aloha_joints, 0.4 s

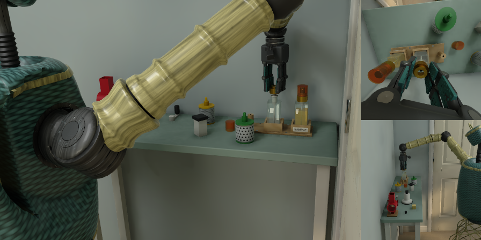R joints 135 36 38 86 -52 -74 -147, 829 -315 167, 1 -1 -100, 9 100 -1, 33. Torso joints 532. Camera -430 -871 544, 74 58 -34, 60 -80 -7
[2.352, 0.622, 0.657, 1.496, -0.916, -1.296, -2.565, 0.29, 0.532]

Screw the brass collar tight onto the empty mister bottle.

[2.389, 0.588, 0.606, 1.578, -1.018, -1.217, -2.475, 0.21, 0.532]
